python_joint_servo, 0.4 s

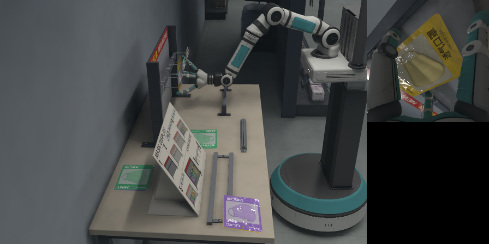R joints -16 58 90 -158 62 79, 855 137 160, 100 -7 2, 7 100 0, 158, tips 0 -90 146, 110 -36 132, 53 73 147, -53 73 147, -112 -36 130. Torso joints 715. Base. Camera 702 2257 1057, 6 -87 -48, -100 -4 -5
arm.servo_j([-0.275, 1.020, 1.578, -2.750, 1.080, 1.379])
arm.gripper.move(0.158)
arm.move_thumb(0.000, -0.090, 0.146)
arm.move_index(0.110, -0.036, 0.132)
arm.move_middle(0.053, 0.073, 0.147)
arm.move_ring(-0.053, 0.073, 0.147)
arm.move_little(-0.112, -0.036, 0.130)
torso.move(0.715)
base.move(0.000, 0.000, 0.000)

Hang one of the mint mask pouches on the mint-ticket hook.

arm.servo_j([-0.292, 0.979, 1.677, -2.742, 1.138, 1.395])
arm.move_thumb(0.000, -0.091, 0.146)
arm.move_index(0.114, -0.037, 0.128)
arm.move_ring(-0.053, 0.072, 0.147)
arm.move_little(-0.112, -0.036, 0.129)
